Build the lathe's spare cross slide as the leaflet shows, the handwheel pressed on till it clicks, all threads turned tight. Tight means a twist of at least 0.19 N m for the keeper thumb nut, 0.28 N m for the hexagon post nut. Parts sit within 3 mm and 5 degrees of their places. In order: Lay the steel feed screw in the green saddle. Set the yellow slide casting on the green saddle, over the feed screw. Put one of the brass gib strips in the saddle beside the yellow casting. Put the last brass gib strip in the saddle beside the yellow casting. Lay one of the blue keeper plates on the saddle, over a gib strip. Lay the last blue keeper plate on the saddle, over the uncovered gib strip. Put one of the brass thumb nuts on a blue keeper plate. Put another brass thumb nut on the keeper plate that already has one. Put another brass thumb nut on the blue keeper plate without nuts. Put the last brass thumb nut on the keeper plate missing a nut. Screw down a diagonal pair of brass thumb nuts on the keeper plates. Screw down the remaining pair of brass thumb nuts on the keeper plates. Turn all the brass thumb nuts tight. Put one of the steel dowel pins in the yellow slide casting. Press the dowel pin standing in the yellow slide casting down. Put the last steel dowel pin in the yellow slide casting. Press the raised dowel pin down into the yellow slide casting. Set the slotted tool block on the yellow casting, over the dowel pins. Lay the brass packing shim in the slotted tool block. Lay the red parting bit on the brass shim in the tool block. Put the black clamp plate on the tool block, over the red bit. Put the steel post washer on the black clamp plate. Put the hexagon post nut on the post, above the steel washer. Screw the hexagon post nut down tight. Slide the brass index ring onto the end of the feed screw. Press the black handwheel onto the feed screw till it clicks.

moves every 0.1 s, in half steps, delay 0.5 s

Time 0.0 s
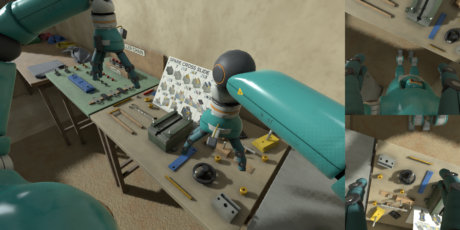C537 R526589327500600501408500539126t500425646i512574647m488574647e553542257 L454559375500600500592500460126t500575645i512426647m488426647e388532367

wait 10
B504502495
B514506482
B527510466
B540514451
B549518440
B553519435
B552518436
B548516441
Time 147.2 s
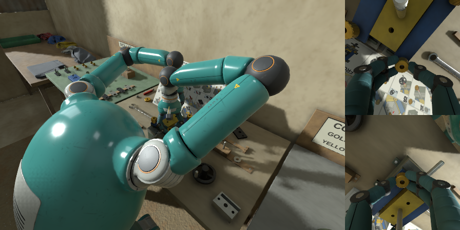C537 R498622390501600500400501498015t500481645i512513646m488514646e552542345 L501622431501600500402501517014t500517646i512485646m488486647e441576473

hold
hold
hold
hold
Rt500509497i500495498m500493498 Lt500490496i500506498m500506498
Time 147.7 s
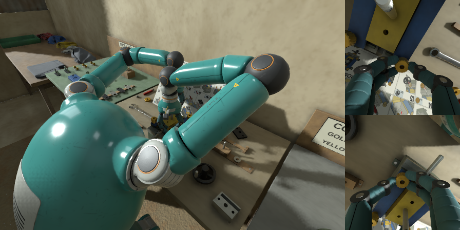C537 R498622390501600500401501513015t500481645i512513646m488514646e552541345 L501622432500600500405500532014t500517646i512485646m488486647e441576473

Rt500501500i500499500m500499500 Lt500499500i500501500m500501500
Rt500499500i500501500m500501500 Lt500501500i500499500m500499500
R500500500t500498500i500503500m500503500 Lt500503500i500498500m500497500
Rt500497500i500504500m500504500 Lt500503500i500496500m500496500
Ri500504500 Lt500505500i500495500m500494500
Ri500504500m500503500 Lt500503500
Rt500500499i500505500m500504500
Rt500501500
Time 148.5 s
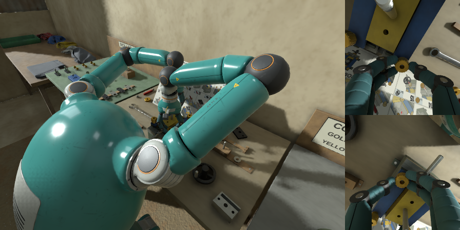C537 R497622390501600500401501513018t500479646i512514646m488515647e552541345 L501622432500600500405500532018t500519646i512483647m488484647e441576473

hold
R500498500500480500500 L499498498500480500500
R500494500498438501500 L500494497500438500500
R500494500498408501500t500499500 L502492499500408500500
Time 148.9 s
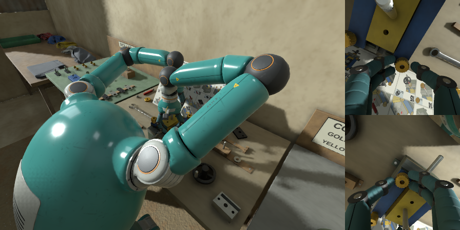C537 R497622390501600500401501513025t500477646i512518646m488519647e552541345 L501622432500600500405500532027t500524646i512479647m488479647e441576473

R500496500501398502500e516526505 L502494499500398500500
R500498500501396502500 L500498500500396500500e493480497
R500500500500394500500 L500500500498394501500
R500500500500394500500e513526511 L500500500498394501500
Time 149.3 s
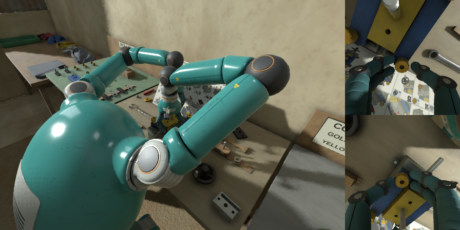C537 R497622390501600500400501500027t500478646i512522646m488522647e552541345 L501621431500600500402500520028t500524646i512478647m488478647e441576473

R500500500498396501500 L500500500501396502500
R500500500498396501500e510524510 L500500500501396502500e496478495
R500502500500396500500 L500500500500396500500
R500500500500394500500 L500498500500394500500
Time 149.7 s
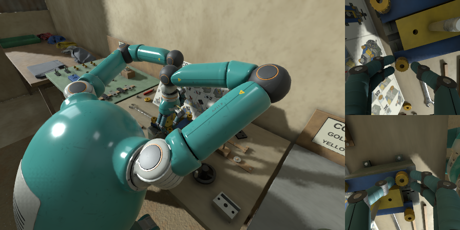C537 R497621390500600501429500430028t500477646i512522646m488522647e556547346 L501621431501600500416500446028t500524646i512478647m488478647e440572473

R500500500500394500500e509524509 L500500500500394500500
R500500500500396500500 L501500502500396500500e495478494
R500500500500396500500 L500500500500396503500
R500500500498396501500 L500500500498396501500
